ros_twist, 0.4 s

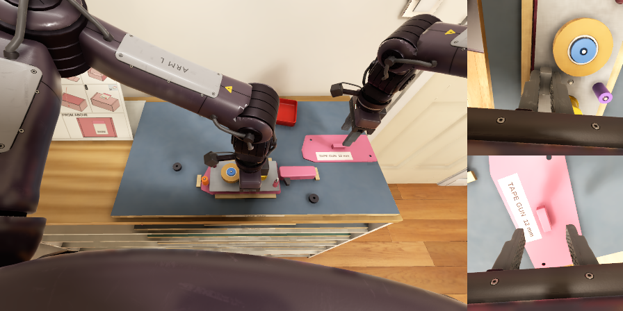R 544 -286 90, 0 0 -100, 99 -11 0, 50. L 374 -5 51, 0 0 -100, 99 11 0, 12. Base. Camera 126 5 584, 53 6 -85, 10 -99 0

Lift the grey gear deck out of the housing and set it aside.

right_twist: {linear: {x: 0.001, y: -0.001, z: 0.022}, angular: {x: 0.00, y: 0.00, z: 0.90}}
right_gripper: {position: 0.050}
left_twist: {linear: {x: 0.000, y: 0.000, z: 0.000}, angular: {x: 0.00, y: 0.00, z: 0.00}}
left_gripper: {position: 0.000}
cmd_vel: {linear: {x: 0.000, y: 0.000}, angular: {z: 0.000}}
